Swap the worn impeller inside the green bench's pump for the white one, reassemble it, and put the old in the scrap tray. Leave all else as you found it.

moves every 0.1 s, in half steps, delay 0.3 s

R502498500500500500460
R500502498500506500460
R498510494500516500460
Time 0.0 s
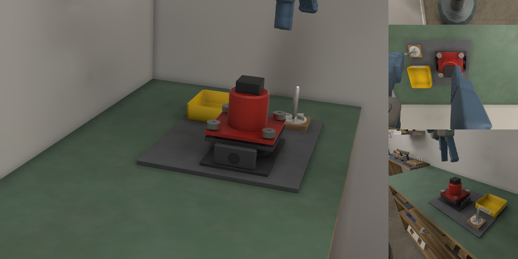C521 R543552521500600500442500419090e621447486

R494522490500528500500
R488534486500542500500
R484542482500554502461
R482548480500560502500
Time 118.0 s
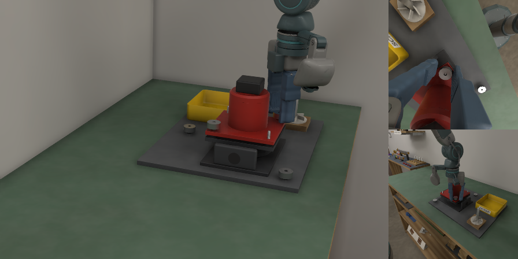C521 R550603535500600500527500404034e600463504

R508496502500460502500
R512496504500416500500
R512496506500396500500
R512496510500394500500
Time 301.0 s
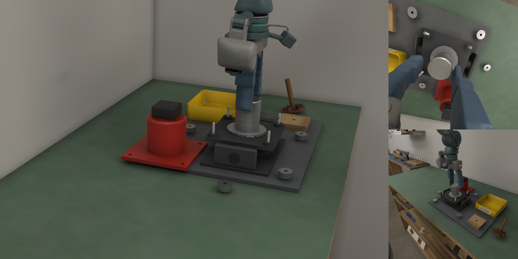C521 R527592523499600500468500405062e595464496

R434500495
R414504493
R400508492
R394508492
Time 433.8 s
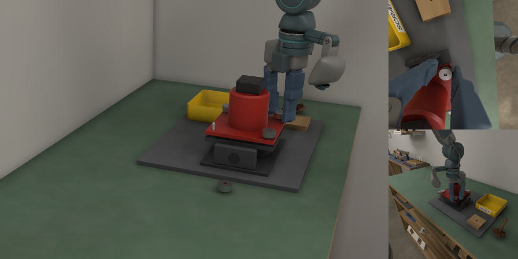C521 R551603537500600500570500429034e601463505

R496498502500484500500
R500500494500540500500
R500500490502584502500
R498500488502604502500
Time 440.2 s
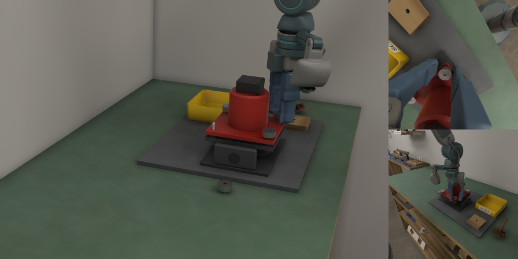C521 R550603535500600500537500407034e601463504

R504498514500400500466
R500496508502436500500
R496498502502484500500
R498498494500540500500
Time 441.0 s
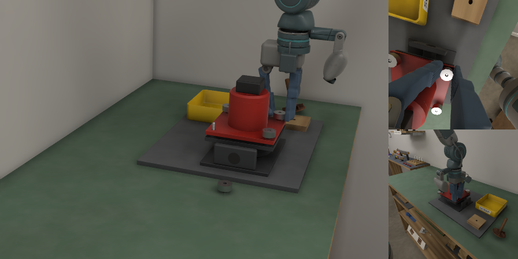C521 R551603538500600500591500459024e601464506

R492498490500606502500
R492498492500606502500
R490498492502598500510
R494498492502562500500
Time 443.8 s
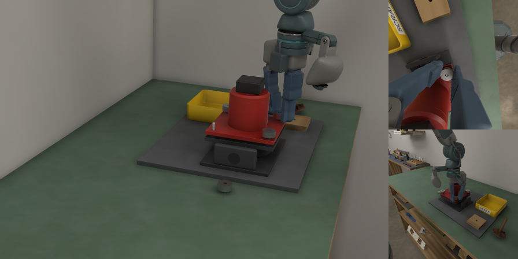C521 R550603536501600500553500415024e601463505

R494498492502562500500
R498498492500516502500
R502498494500466502500
R508498500500430502500
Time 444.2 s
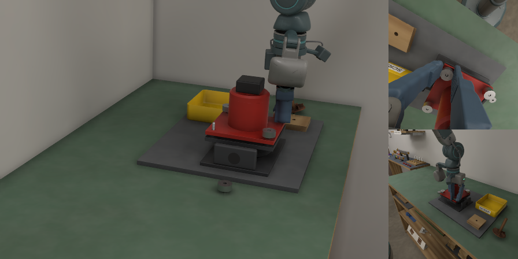C521 R548603535501600500482500402024e600464505

R510498502500414500500
R510498504500412500500
R508496504500412500500
R508496504500412500500
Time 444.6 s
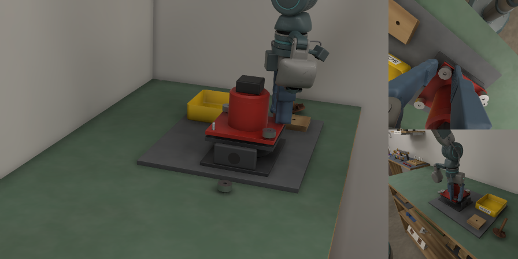C521 R549603534500600500512500401034e600463504

R508498504500412500500
R506498506500418500466
R502498506500448500500
R496498502502488500500
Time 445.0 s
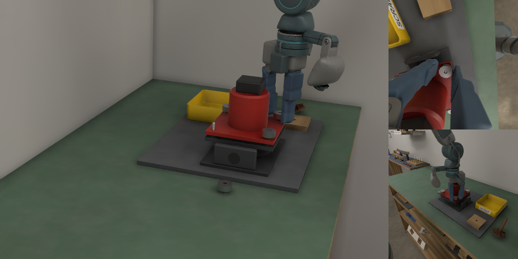C521 R550603535500600500570500428034e601463505

R496498496500540500500
R492498494500582502500
R490498494502604502500
R490498496502608500500
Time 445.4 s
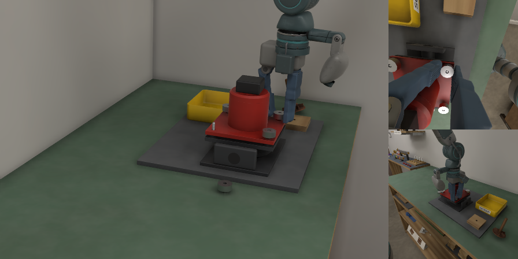C521 R550603536501600500586500449025e601463505

R490498498500606502500
R490498498500598502510
R494498496502562502509
R500498494502516502500
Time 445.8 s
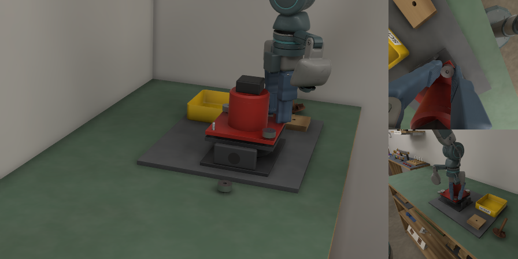C521 R548603535501600500529500404025e599464505

R508498494500460502500
R512496498500416500500
R514496502500398500500
R516498504500394500500
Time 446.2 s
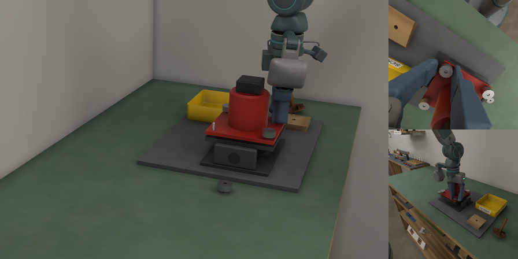C521 R547603534500600500497500400034e599464504

R514500506500394500500
R512498508500402500466
R504498508500438500500
R498498504500484500500
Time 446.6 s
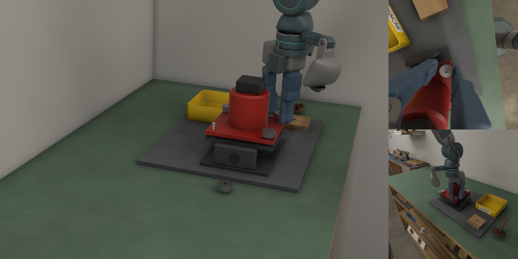C521 R550603535500600500566500424034e600463504

R498498496500540498500
R494498494500584500500
R492498492500602500500
R492498494500606500500
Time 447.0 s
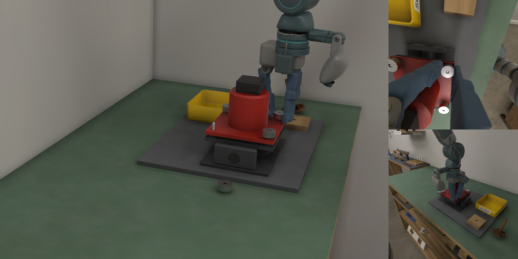C521 R550603536500600500586500449024e601463505

R492498496502606502500
R492498498502598502510
R496498496500562500500
R500498492500516500500
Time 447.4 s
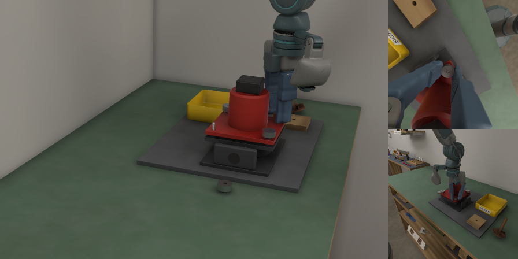C521 R548603535500600500529500404024e600464505

R506498494502460502500
R512498498502416502500
R514496502500398500500
R514498504500394500500
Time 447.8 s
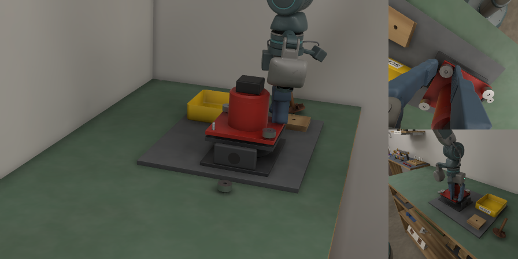C521 R547603534500600500497500400034e599464504

R514498506500394500500
R512498508500402500466
R506498508500438500500
R498498504500484500500
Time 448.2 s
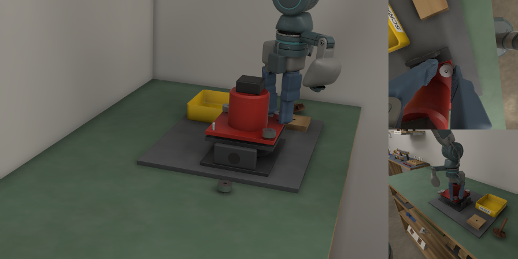C521 R550603535500600500566500425034e600463504

R496498498500540500500
R494498494502584500500
R492498494502604500500
R490498494500606500500
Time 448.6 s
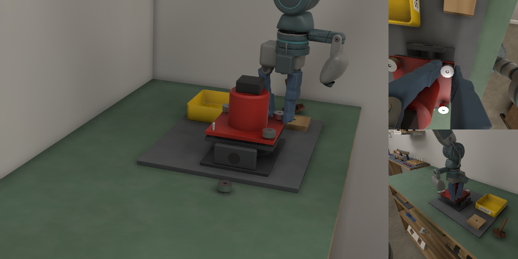C521 R550603536500600500586500449025e601463505

R490498496500606502500
R490498498500600502500
R494498498500566502500
hold
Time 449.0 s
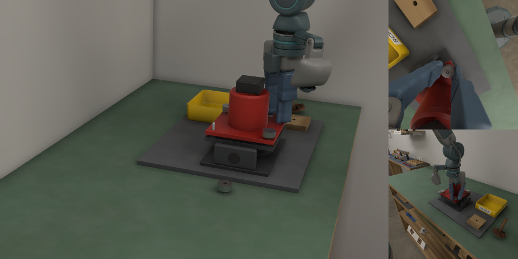C521 R548603535501600500530500405024e599464505

hold
hold
hold
R502498496502502500510
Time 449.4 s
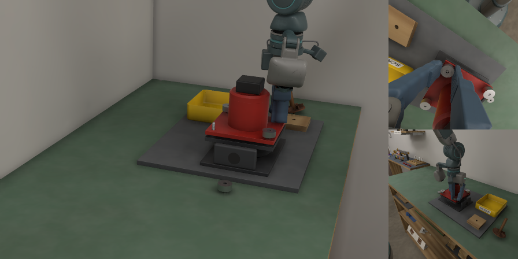C521 R547603535500600500493500400025e599464505

R504498494502496500509
R508498492500460500500
R512496496500420500500
R514498502500398500500
R514498506500394500500
R514498508500396500500
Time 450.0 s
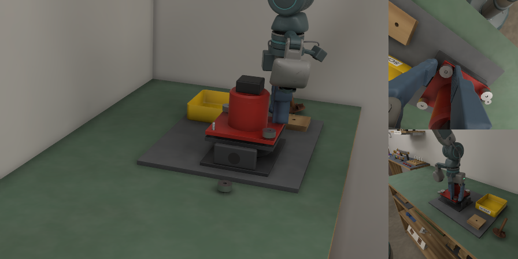C521 R547603534500600500505500400034e599464504

R512498508500402500466
R506498506500438500500
R500498500500484500500
R496498496500540500500
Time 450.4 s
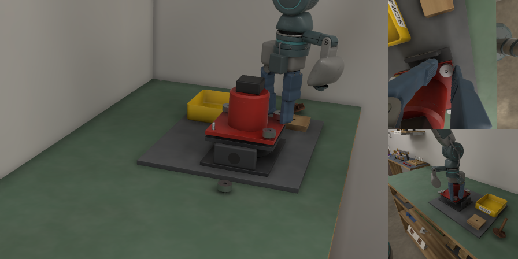C521 R550603535500600500573500431034e600463505

R494498494500582500500
R492498494500602500500
R490498494502610502500
R488498498502610502500
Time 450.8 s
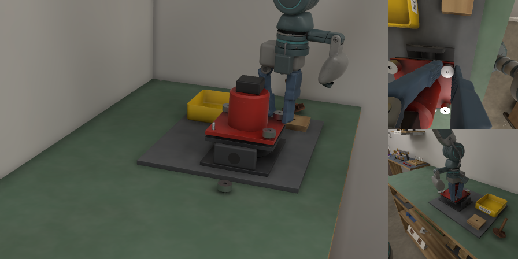C521 R550603536500600500582500443024e600464505

R490498500500600502511
R496496500500562502500
hold
R500496500500504500500
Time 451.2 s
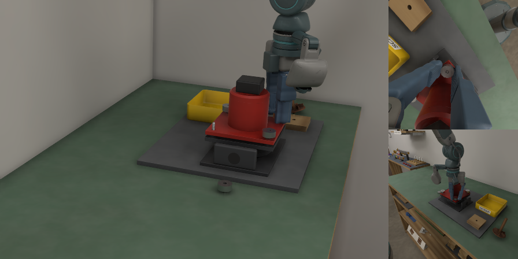C521 R548603535500600500520500402024e599464505

hold
R500498496
R502498492
hold
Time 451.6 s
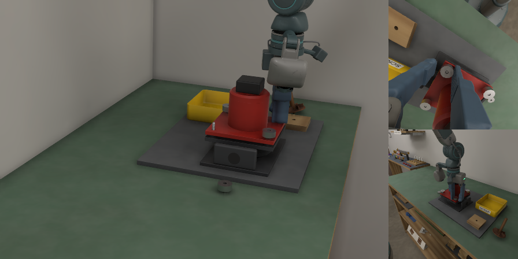C521 R547603535500600500492500400037e599464505

R502496496
hold
hold
R502482500
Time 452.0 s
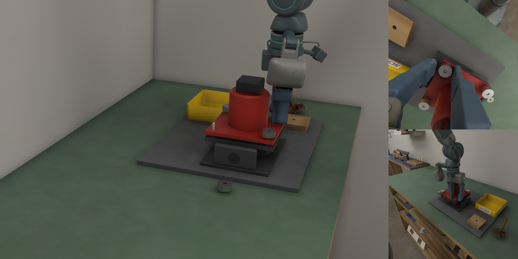C521 R547603534500600500492500400037e599464504

R502462500
R504440500
R502424498
R502412496
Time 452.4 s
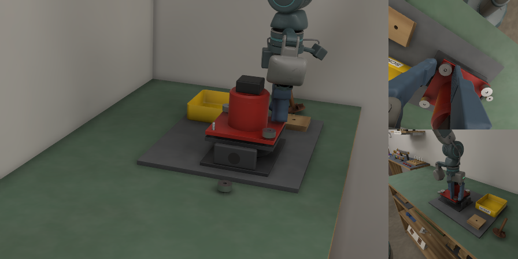C521 R547601534500600500492500400037e600464504

R498410492500496500500
R488420476500486500500
R477438456500474500503
R463466433500460500500
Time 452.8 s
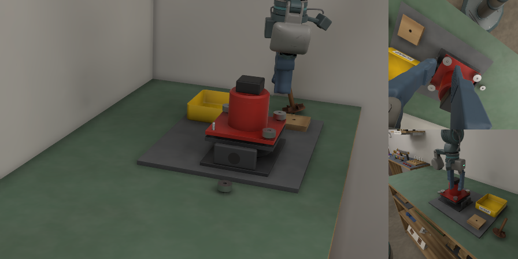C521 R547584534500600500492500400037e607457499

R455492417500450498500
R451508407500444498500
R449508405500442500500
R449508405498442502500
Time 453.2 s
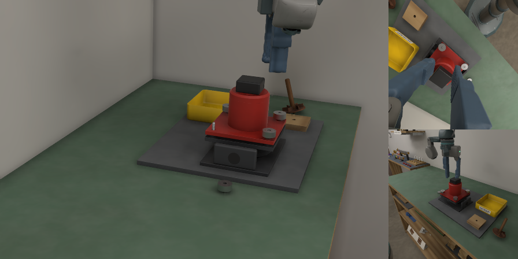C521 R540574523500600500515500401040e611452492

R449508405498444502500
R453514411498446500500
R459524421500452500500
R471548442498464502500
